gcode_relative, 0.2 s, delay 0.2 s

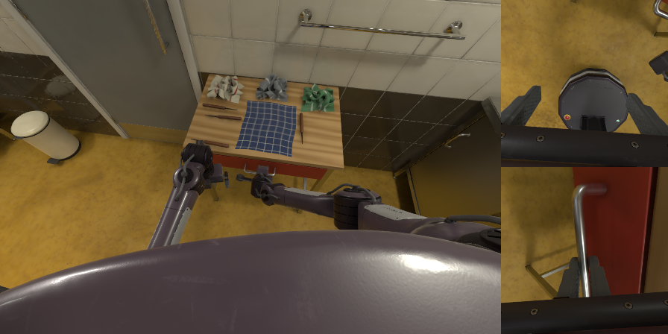R 539 -109 42, 63 -16 -76, 74 -19 65, 12. L 431 105 204, 0 0 -100, 0 -100 0, 110. Base. Camera 121 -7 902, 47 -5 -88, -11 -99 0

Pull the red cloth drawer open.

T1 G91 G1 X-4.5 Y1.2 Z0.3 A0.0 B0.0 C0.0 S0.0
